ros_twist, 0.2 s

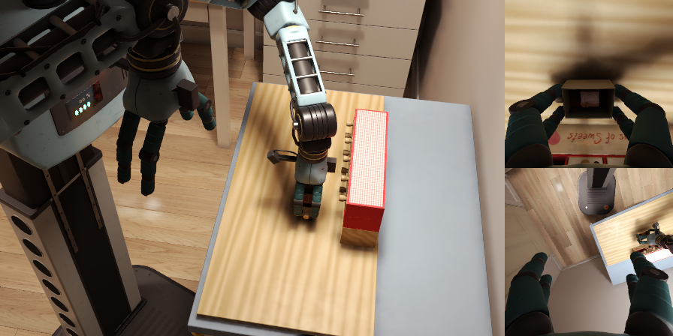R 336 -93 1312, 0 0 -100, 0 100 0, 112, tips 19 -66 131, 19 66 131, -19 66 131, -19 -66 131. L 372 277 852, 0 0 -100, -39 92 -1, 65, tips 18 40 131, 19 -42 131, -19 -41 131, -19 40 131. Base. Camera 718 -492 1873, -36 56 -74, 85 53 -1

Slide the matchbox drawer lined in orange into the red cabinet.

right_twist: {linear: {x: 0.000, y: 0.000, z: 0.000}, angular: {x: 0.00, y: 0.00, z: 0.00}}
right_gripper: {position: 0.112}
right_thumb: {thumb_x: 0.000, thumb_y: 0.000, thumb_z: 0.000}
right_index: {index_x: 0.000, index_y: 0.000, index_z: 0.000}
right_middle: {middle_x: 0.000, middle_y: 0.000, middle_z: 0.000}
right_ring: {ring_x: 0.000, ring_y: 0.000, ring_z: 0.000}
left_twist: {linear: {x: -0.021, y: -0.008, z: -0.022}, angular: {x: 0.00, y: 0.00, z: 0.00}}
left_gripper: {position: 0.051}
left_thumb: {thumb_x: 0.000, thumb_y: 0.000, thumb_z: 0.000}
left_index: {index_x: 0.000, index_y: 0.000, index_z: 0.000}
left_middle: {middle_x: 0.000, middle_y: 0.000, middle_z: 0.000}
left_ring: {ring_x: 0.000, ring_y: 0.000, ring_z: 0.000}
cmd_vel: {linear: {x: 0.000, y: 0.000}, angular: {z: 0.00}}
